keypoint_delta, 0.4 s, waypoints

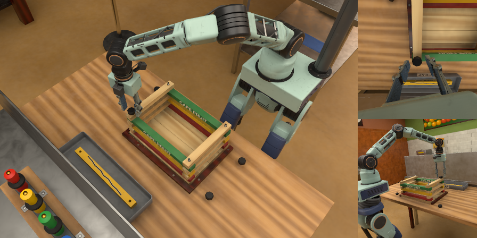R -189 970 743, 0 100 0, 88 0 -48, 52. Base. Camera 1154, -1 81 58, 100 1 0

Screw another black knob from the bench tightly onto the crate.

R510469531494500484506500515 B500500500
